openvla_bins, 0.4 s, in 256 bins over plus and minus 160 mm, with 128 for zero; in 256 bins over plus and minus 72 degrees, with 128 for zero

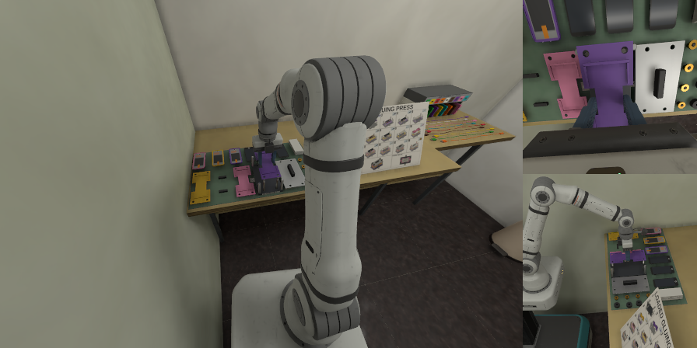R 23 -56 746, 0 69 72, 98 -15 14, 45. Camera 1456, 0 -70 -72

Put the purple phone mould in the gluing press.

128 147 147 128 128 128 87
